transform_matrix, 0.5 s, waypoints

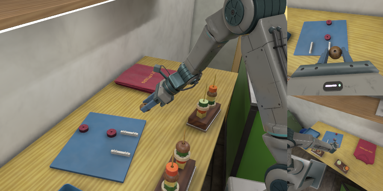R 481 -360 139, 71 7 -70, 9 -100 -1, 43. Base. Camera 312 374 657, 20 -82 -53, -97 -23 0
matrix: 0.702 0.086 0.707 0.481 0.055 -0.996 0.067 -0.360 0.710 -0.008 -0.704 0.139; gripper: 0.043
base: 0.000 0.000 0.000

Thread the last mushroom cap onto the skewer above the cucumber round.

matrix: 0.700 -0.112 0.705 0.367 -0.086 -0.994 -0.073 -0.386 0.709 -0.010 -0.706 0.183; gripper: 0.041
